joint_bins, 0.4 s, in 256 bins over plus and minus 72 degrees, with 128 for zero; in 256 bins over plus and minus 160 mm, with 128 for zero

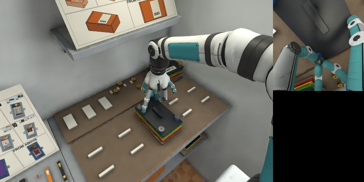R joints 8 12 104 0 65 -7, 546 -67 99, -1 0 -100, 100 -1 -1, 17, tips 0 -16 133, 93 -31 143, 10 14 133, -10 13 133, -93 -30 143. Torso joints 534. Base. Camera 186 309 648, 57 -42 -70, -60 -80 -1

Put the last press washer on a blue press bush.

128 128 129 128 127 128 32 128 125 130 128 128 128 130 131 130 126 131 130 128 128 128 128 128 128 128
